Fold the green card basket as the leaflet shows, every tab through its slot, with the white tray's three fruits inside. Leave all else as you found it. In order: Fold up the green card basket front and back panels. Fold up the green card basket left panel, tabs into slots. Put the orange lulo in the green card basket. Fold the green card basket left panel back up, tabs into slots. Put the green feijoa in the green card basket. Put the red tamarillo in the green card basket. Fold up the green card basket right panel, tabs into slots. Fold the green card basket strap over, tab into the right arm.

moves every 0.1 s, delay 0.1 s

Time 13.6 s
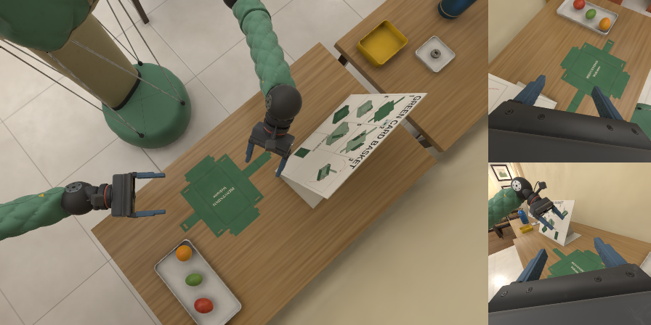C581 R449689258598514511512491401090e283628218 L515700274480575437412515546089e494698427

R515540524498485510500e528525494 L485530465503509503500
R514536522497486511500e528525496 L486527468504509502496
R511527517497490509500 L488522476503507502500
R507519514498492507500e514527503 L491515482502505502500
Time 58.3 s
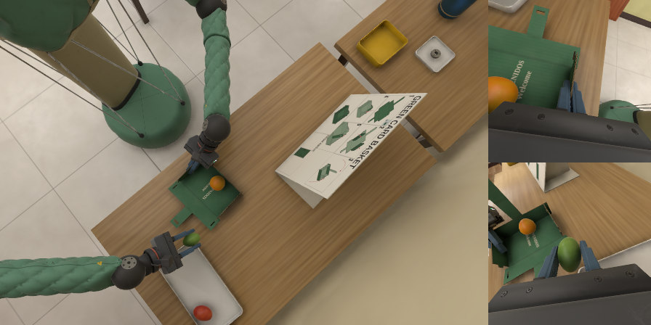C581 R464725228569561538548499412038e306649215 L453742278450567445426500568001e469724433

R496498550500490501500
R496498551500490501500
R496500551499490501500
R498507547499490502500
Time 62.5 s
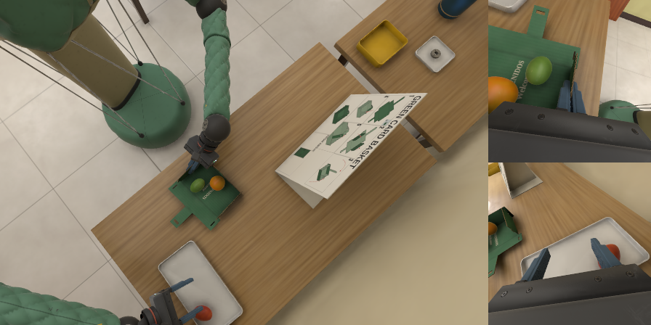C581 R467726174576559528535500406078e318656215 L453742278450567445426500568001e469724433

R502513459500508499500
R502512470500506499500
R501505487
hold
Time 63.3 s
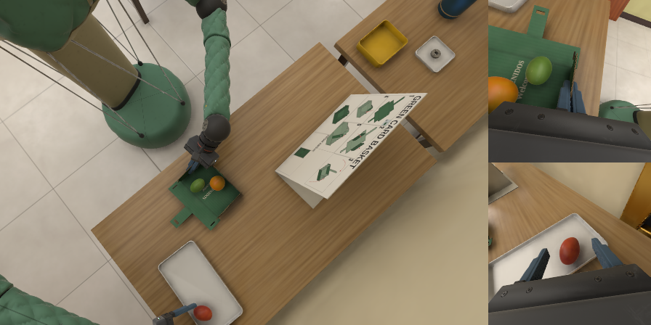C581 R468731159579557521526500403081e324660216 L453742278450567445426500568001e468724433

R511523508500500500493
R513524509
R511515505
R506507504
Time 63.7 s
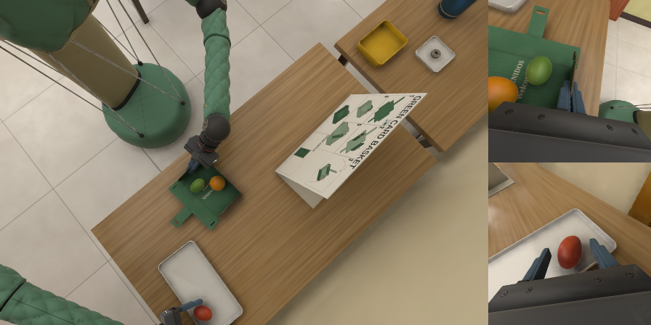C581 R473740161579557522526501403074e331667218 L453742278450567445426500568001e469724434

R501501502
hold
R500498502499500500460
R500498502499500500460
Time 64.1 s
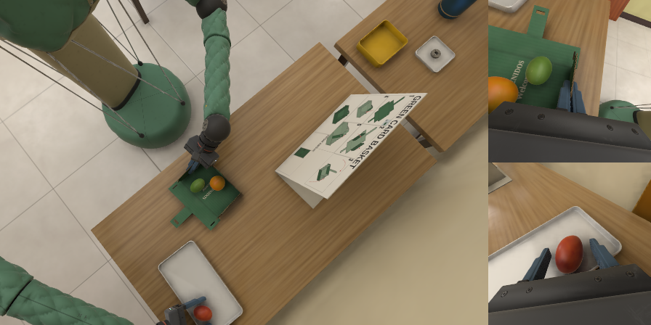C581 R474741161579557521526500403074e331667219 L453742278450567445426500568001e469724433

R499497501500500500460
R499497501500500500460
R500497501500500500490
R500498502500500500490
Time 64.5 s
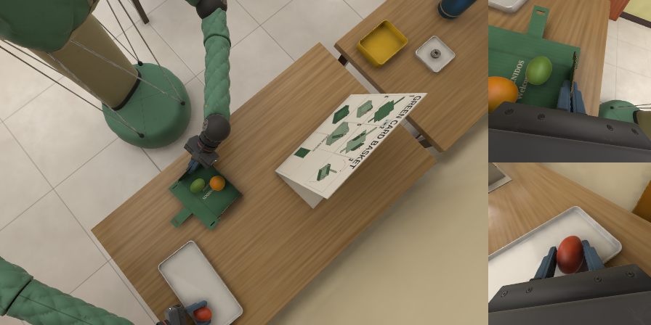C581 R474741161579558521526500403046e331667219 L453742278450567445426500568001e469724434

R499498502500500500490
hold
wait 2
R500496501
R500488501
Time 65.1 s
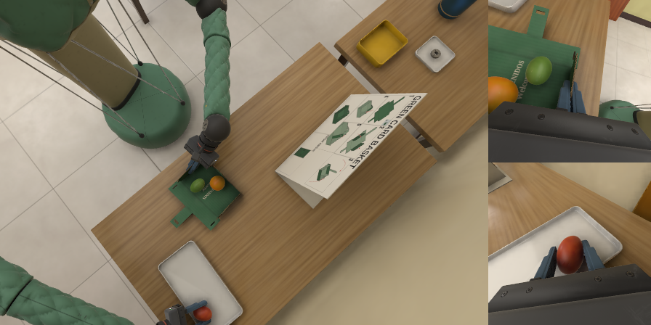C581 R474741161579558521526500403046e331667219 L453742278450567445426500568001e468724433

R499479501
R499475501
R499475501
R499484501
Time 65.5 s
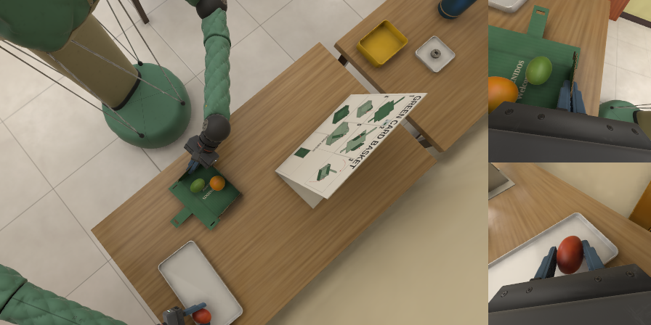C581 R474734161579558521526500403046e328662217 L453742278450567445426500568001e469724434

hold
hold
R500497501
R500495504
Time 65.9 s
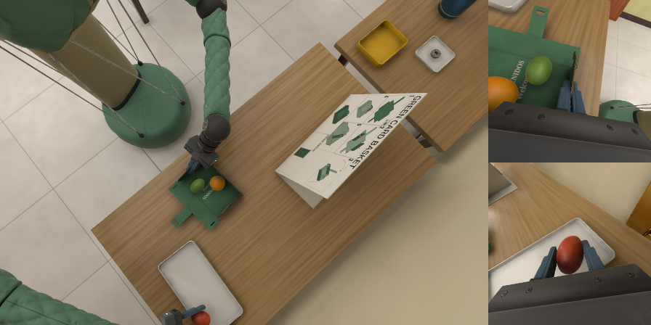C581 R474731161579558521526500403046e328662217 L453742278450567445426500568001e469724434

R500486516499497501500
R500479531499494501500
R501482544499492501500
R502491552500491501500
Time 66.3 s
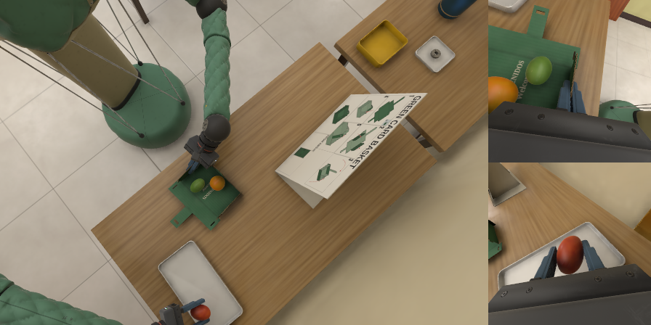C581 R474726173577559526533499406046e323658215 L453742278450567445426500568001e469724434

R502496554500491501500e499499500
R502498554500491501500e501499500
R502498555499491501500
R502498554499491501500
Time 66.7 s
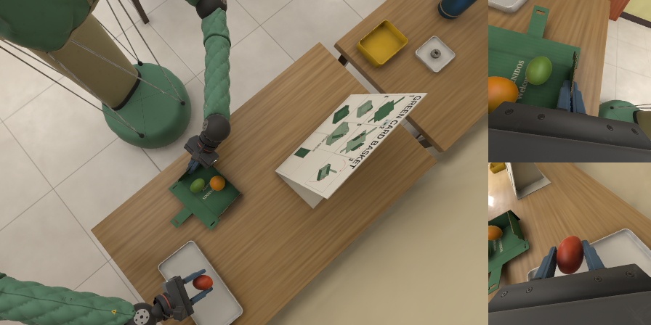C581 R475725194572560534543499410046e320656215 L453742278450567445426500568001e468724433

R502499554500491501500
R502498554500491501500
R501498554500491501500
R501498553499492501500
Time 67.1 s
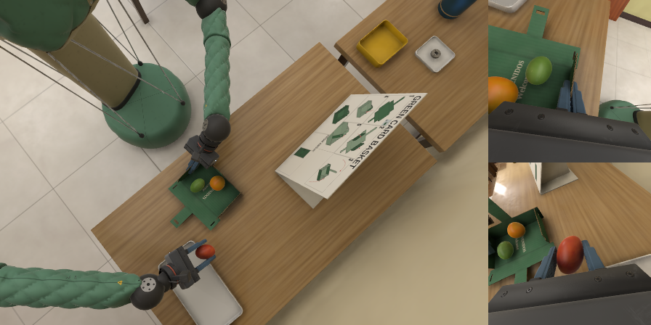C581 R475725219565562544556499417046e319655215 L453742278450567445426500568001e468724433

R502498555499492501500
R502499553500491501500e514505500
R503506551500491502500
R504513545499491501500
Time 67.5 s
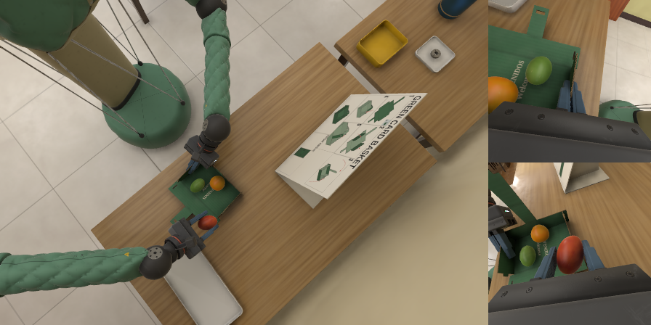C581 R476727242558563551566500425046e323657215 L453742278450567445426500568001e469724433

R505522536499492501500
R505528526499493501500
R504524516
R503515507500499500500
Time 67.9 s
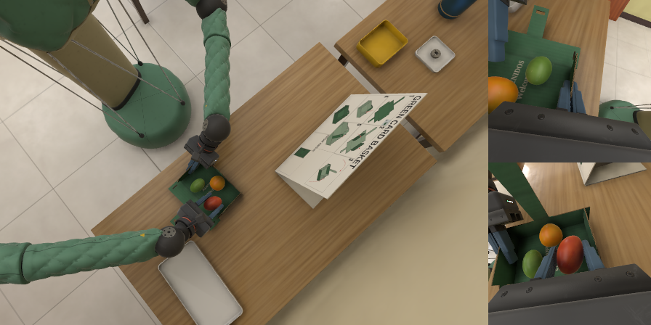C581 R479738254552565556573500432046e329664217 L453742278450567445426500568001e469724433

R502509503
R501508503
R500504502
hold
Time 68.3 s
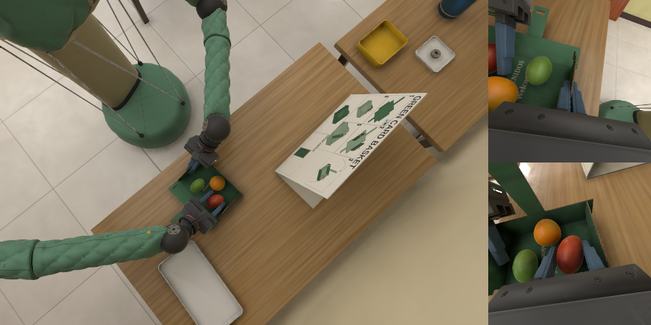C581 R479742255552564556574500432046e331666218 L453742278450567445426500568001e469724433

hold
R500498501500500500512
hold
hold
hold
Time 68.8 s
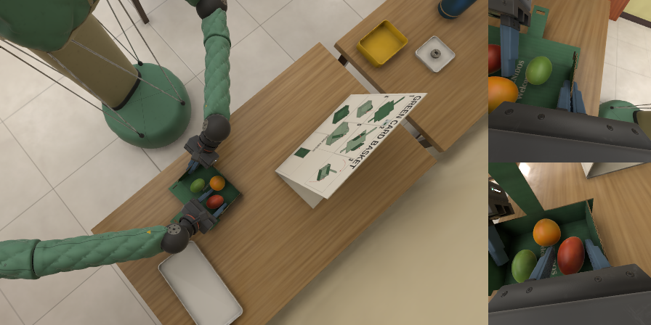C581 R480742255552564556574500432058e331666218 L453742278450567445426500568001e469724433

R496491498
R491476492
R485469489499500501496
R480471491497500502500
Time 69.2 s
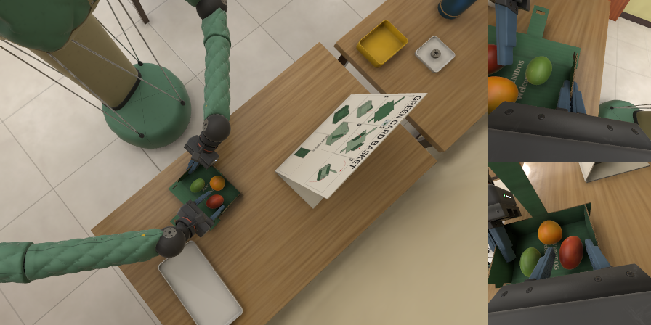C581 R476734252552565556573500432058e326661216 L453742278450567445426500568001e469724433

R476479495494500505485
R472489499491500509500
R470497501489500511488
R469500502488499511500
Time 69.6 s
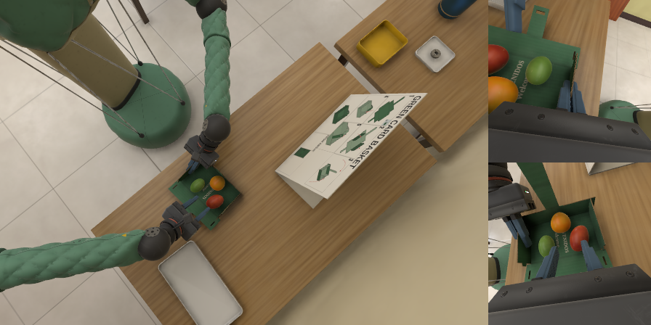C581 R466729250545575548573500432034e320653214 L453742278450567445426500568001e469724433

R468500503488499511488e495483496
R467501503488500512500
R467501503488500512490
R468501503488500511500
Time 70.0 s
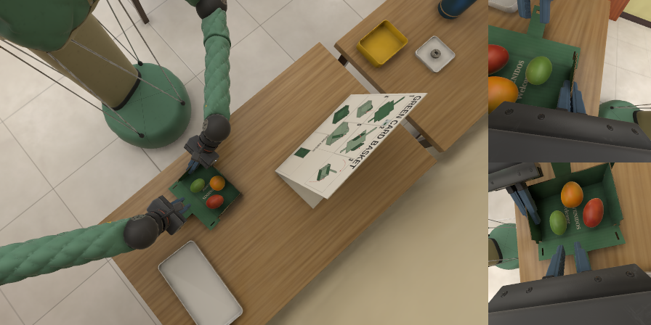C581 R452730250531589533573500432010e315645212 L453742278450567445426500568001e469724433

R470503503488500511491
R472507504490500510500
R478515507494500507500
R484524509
